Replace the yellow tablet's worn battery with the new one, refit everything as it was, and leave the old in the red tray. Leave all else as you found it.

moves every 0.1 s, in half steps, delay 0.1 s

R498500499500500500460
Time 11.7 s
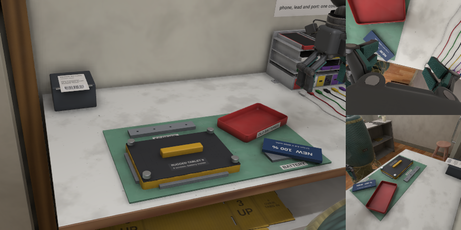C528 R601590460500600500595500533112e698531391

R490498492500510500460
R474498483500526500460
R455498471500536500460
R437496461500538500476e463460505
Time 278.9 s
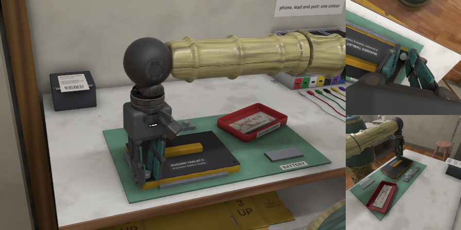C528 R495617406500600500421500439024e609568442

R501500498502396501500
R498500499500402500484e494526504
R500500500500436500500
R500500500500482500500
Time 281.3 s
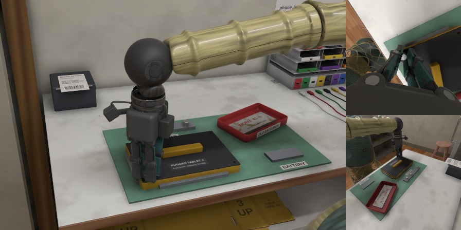C528 R495617406500600500554500584013e610540433

R500500500500604500500e495458477
R500500500500604500500e494462479
R500500500500604500500
R500500500501606498500e490450472
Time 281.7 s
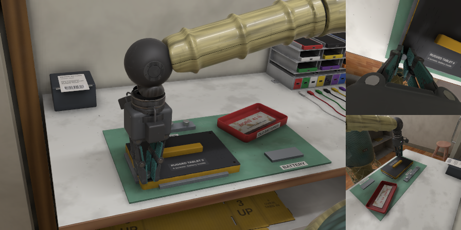C528 R495617405500600500598500520013e609529427

R500500500501608498500
R500500500500608500500e488448465
R500500500500606500500e488452465
R500500500500576500500
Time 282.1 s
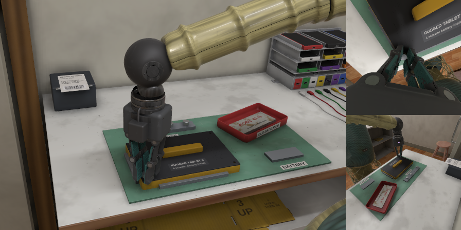C528 R495617405500600500581500442013e607518420

R500500500501532498500
hold
hold
R500500500500498500511
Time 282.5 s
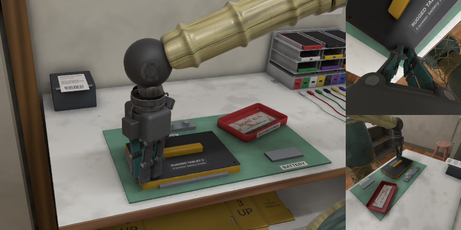C528 R495617405500600500565500424013e606516418

R500500500500490500500
R500500500500452500500e507530523
R500500500500412500500e511550537
R499502502500396500500e511554537
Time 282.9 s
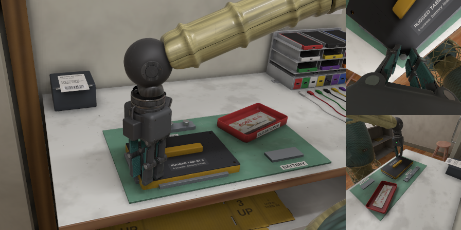C528 R495617405500600500582500443024e607522422

R498500499500392500500e510552533
R499498497500394500500e507550530
R500500500500396500500e506548527
R500502500500396500500e505546525
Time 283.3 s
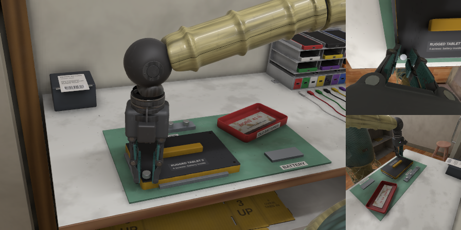C528 R495617406500600500598500521024e609533429

R500500500500396500500e505544523
R498500499500396500500e503544522
R499500497500398500500e502542520
R501500498500398500500e501540517
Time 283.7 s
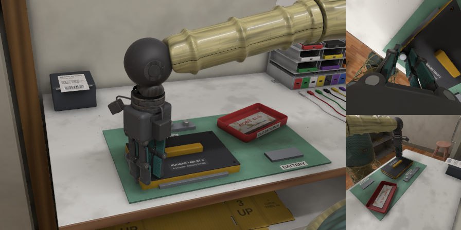C528 R495617406500600500553500585024e610543434

R500500500500396500500e501538517
R500502500500396500500e499536515
R498502499500396500500e499538515
R498500499500396500500e502536513
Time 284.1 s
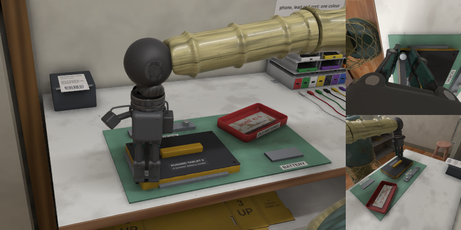C528 R495617406500600500476500597024e610551437

R500498500500398500500e503532511
R501500498500398500500e498538512
R500500500500396500500
R500502500500396500500e499528508
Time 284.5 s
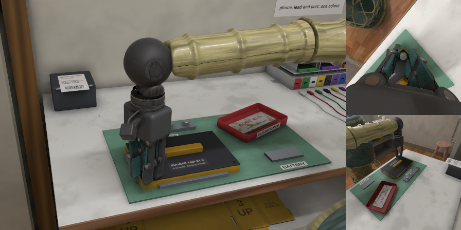C528 R495617405500600500414500551024e610558440

R498500499500398500500e497534510
R500500500500398500500e495536509
R500500500499396502500
R501500498499396502500e498528506
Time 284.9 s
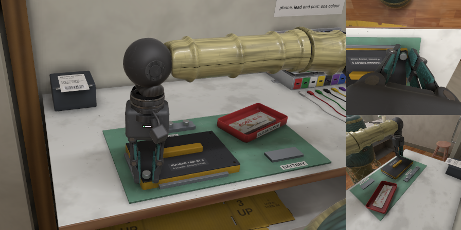C528 R495617406500600500403500475024e609565441

R500498500500396500500e496532507
R498502499500396500500e492530506
R498500499502396501500e494524504
R501500498502402501483e499520504
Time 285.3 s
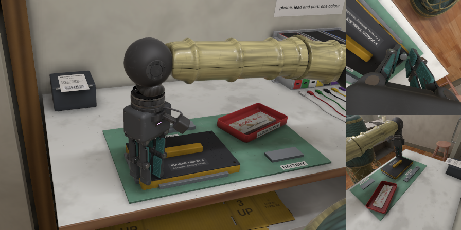C528 R495617406500600500451500413024e608572443

R500500500500436500500
R500500500500480500500
R500500500500534500500e498498499
R500500500500578500500
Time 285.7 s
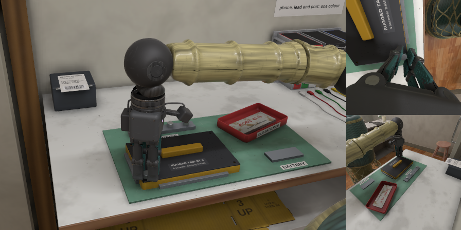C528 R495617406500600500483500402013e608573443

R500500500500596500500e504474495
R500500500500600500500e504478495
R500500500500600500500e502476494
R500500500498602499500e502474494
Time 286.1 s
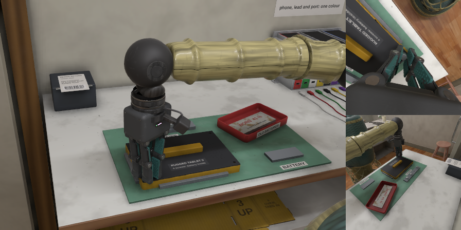C528 R495617406500600500422500438013e609567442

R500500500498604499500e500474494
R500500500500604500500e502470492
R500500500501604498500e502468492
R500500500501604498500e501468492
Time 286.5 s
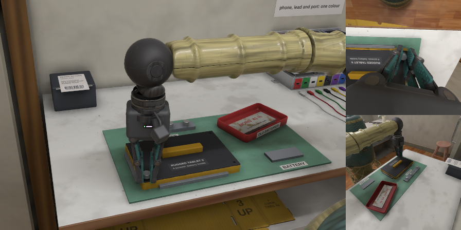C528 R495617406500600500401500512013e610561440

R500500500500604500500e501466490
R500500500500604500500e501468490
R500500500501602498500
R500500500499602497500e500462487
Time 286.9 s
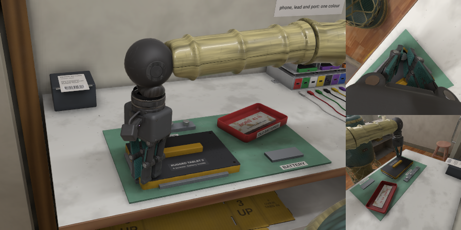C528 R495617406500600500440500580013e610553438

R500500500498604499500e500466487
R500500500500604500500e498466487
R500500500501604498500e498466487
R500500500501604498500
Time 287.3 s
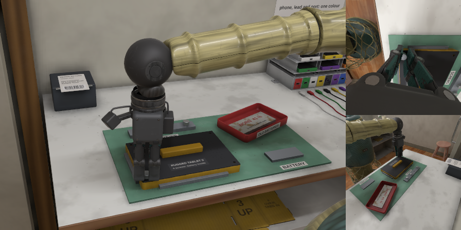C528 R495617406500600500515500599013e610545435

R500500500500604500500e497458482
R500500500500604500500e497466484
R500500500501604498500
R500500500501604498500e493456477
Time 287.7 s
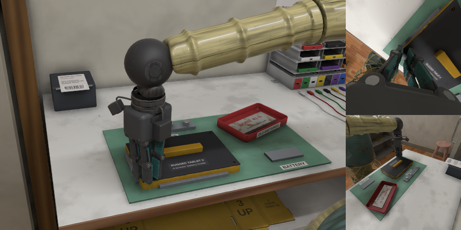C528 R495617405500600500581500558013e609536431

R500500500500602500500
R500500500500604500500e492454472
R500500500501608498500e490454472
R500502500500608500500
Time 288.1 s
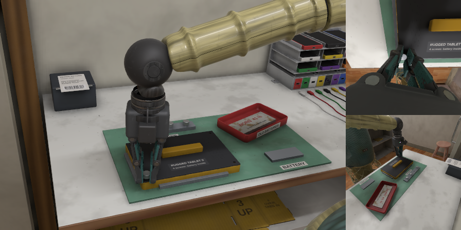C528 R495617405500600500598500482013e608526425

R500502500501608498500e486446464
R500500500501580498500
R500500500500534500500
R500500500500508500500
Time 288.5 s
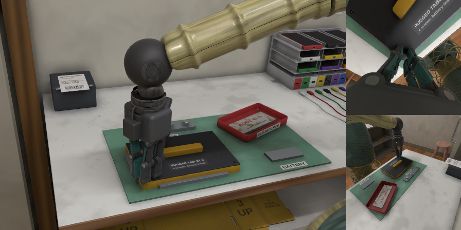C528 R495617405500600500566500425013e606517419

hold
R500500500500500500511
hold
R500500500500498500500
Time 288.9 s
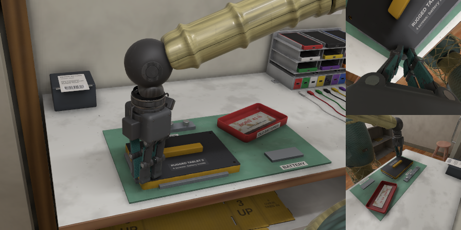C528 R495617405500600500565500424018e606517419

R500500500500468500500e502518513
R498500499500426500500e507540530
R500502500500400500500e509552537
R500500500500392500500e510554535
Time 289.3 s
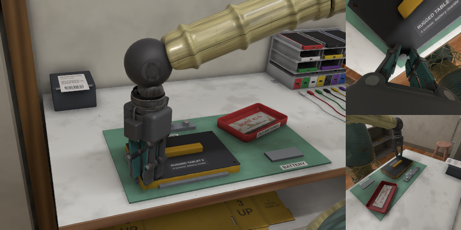C528 R495617405500600500588500453024e608524424

R500500500500392500500e509552530
R498500499500394500500e506548527
R498500499500396500500e505546525
R500500500500398500500e505544523
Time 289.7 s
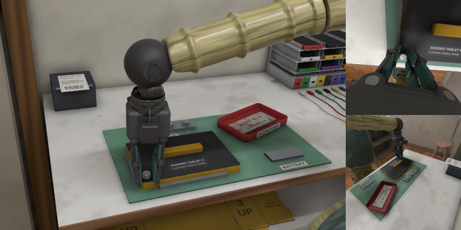C528 R495617406500600500594500533024e609535430

R500500500500398500500e503544522
R500500500500396500500e502542520
R501502498500396500500e501540517
R499502497500396500500e501540517
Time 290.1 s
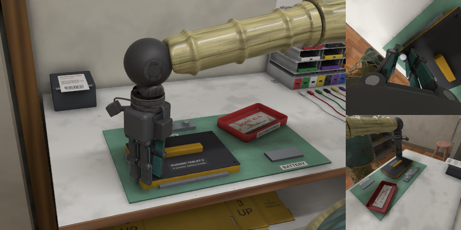C528 R495617406500600500542500591024e610545435

R498500499500396500500e499540516
R500500500500398500500
R500500500500398500500e500534513
R500500500500396500500e500538513
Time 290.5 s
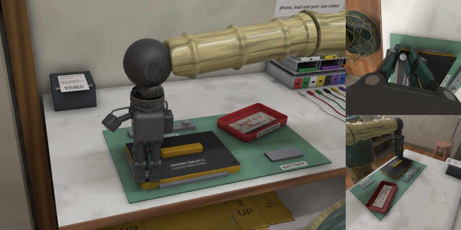C528 R495617406500600500465500594024e610553438

R500500500499396502500e499536510
R500500500499398502500e499534510
R500500500502398501500e497532510
R498500499502396501500e496528507
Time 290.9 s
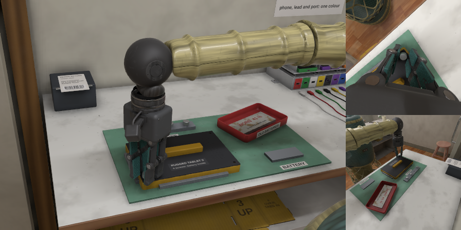C528 R495617406500600500409500541024e610560440

R499500497500396500500e496530507
R500500500500396500500e496530507
R500502500500396500500e496530507
R500500500500398500500e498526506
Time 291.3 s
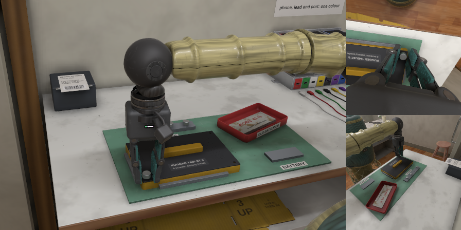C528 R495617406500600500407500463024e609567442

R501500498500398500500e496526505
R500498500500396500500e496526505
R498500499500396500500e494526504
R498500499500420500483
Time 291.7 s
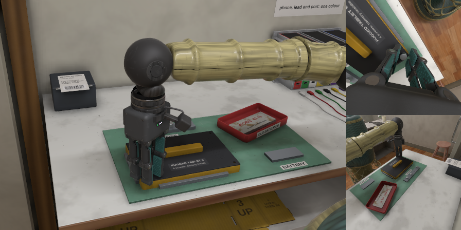C528 R495617406500600500461500408024e608573443

R500500500500462500500
R501500498500512500500e502500501
R500502500500562500500e503492499
R501502498500592500500e503480497
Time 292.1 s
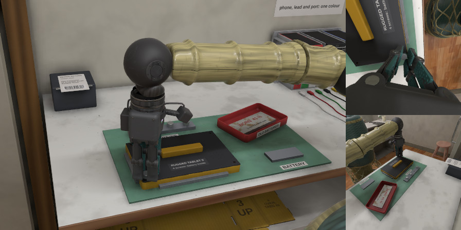C528 R495617406500600500475500403013e608573443

R500500500500600500500e506474496
R500500500500600500500e504474495
R500500500500602500500e502474494
R500500500500604500500e500474494
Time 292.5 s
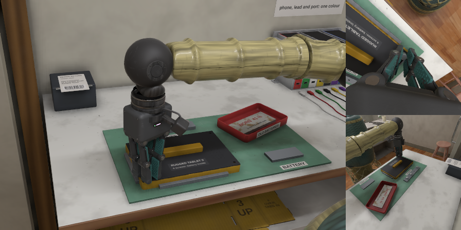C528 R495617406500600500415500447013e609567442

R500502500500604500500
R500502500498604499500e502470492
R500502500499604497500e498476493
R500502500501604498500e501472492
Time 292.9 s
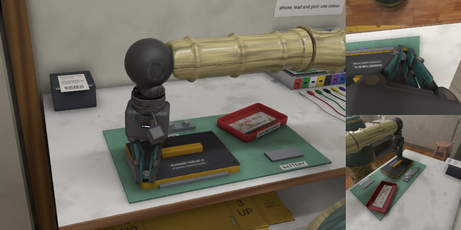C528 R495617406500600500403500524013e610561440

R500502500501604498500e501466490
R500502500500604500500e501466490
R500502500500604500500e499466489
R500502500501602498500e499466489
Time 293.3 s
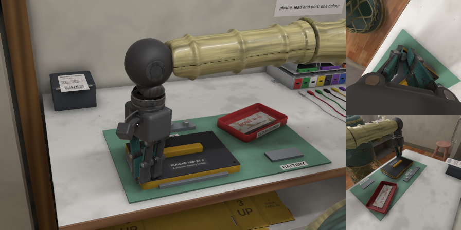C528 R495617406500600500450500586013e610553438

R500502500499602497500
R500502500498604499500e499462485
R500502500500604500500e499464485
R500502500501604498500e497464484
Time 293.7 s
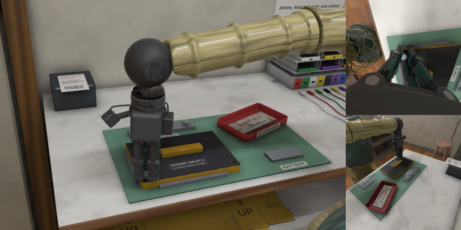C528 R495617406500600500526500596013e610544435

R500502500501604498500e497462484
R500502500500604500500e496458480
R500502500500604500500e494458479
R500502500498604499500
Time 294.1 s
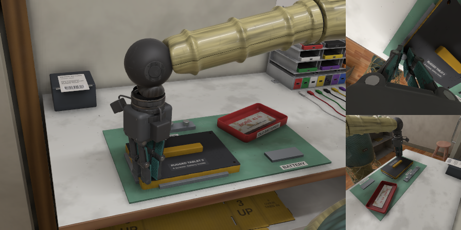C528 R495617406500600500587500549013e610536431

R500502500499606497500e492454474
R500502500501608498500e490454472
R500502500501610498500e491450470
R500502500500612500500e488446467
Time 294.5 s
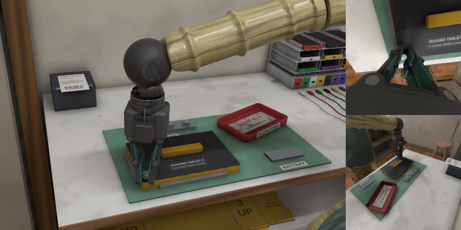C528 R495617406500600500596500471013e608525425

R500502500500596500500e488452467
R500502500501556498500
hold
hold
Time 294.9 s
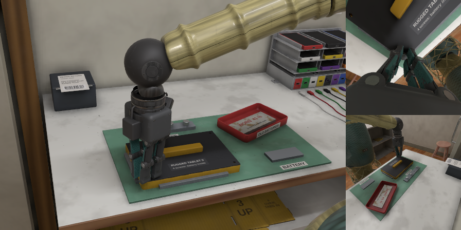C528 R495617406500600500566500425013e606518420

R500502500500500500511
hold
hold
hold
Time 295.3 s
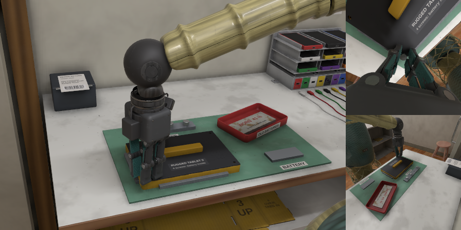C528 R495618406500600500565499424024e606518420

hold
hold
R500484500e504498499
R501470504502496501506e511496497
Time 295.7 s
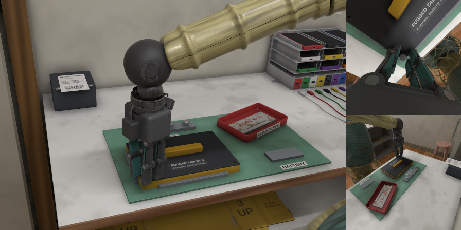C528 R495616406500600500565500424024e607518420

R510468526502482501500e525506506
R520476555500468500500e539522517
R529486579498464499500e547534524
R532496588500462500500e546540526
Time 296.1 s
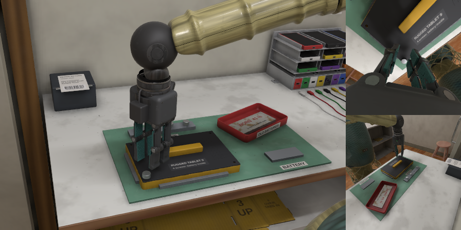C528 R499611417500600500579500439030e614522423

R534498591500462500500e544540525
R533500593500462500500e541540524
R532500595502462501500e537538521
R533502593502462501500e532536517
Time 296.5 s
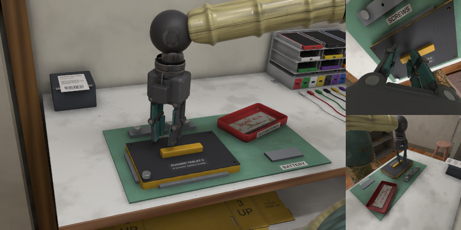C528 R506611437500600499594500465030e624531428

R534500591503462499500e529534514
R534500591503462499500e525534514
R529502585500462500500e521532513
R526506576500462500500e515530511
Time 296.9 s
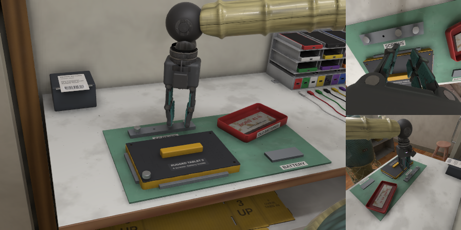C528 R514611457500600499600500494030e630539431

R521514559502462501500e511528510
R516520543503466499500e507526511
R509520524503476499500
R501518509502484501500
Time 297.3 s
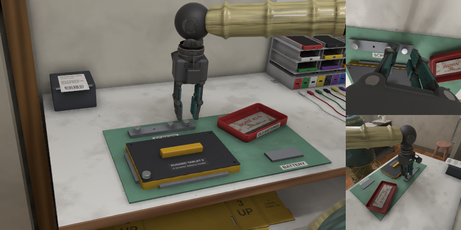C528 R518615468500600499598500518030e632545434

R499510502
hold
hold
hold
hold
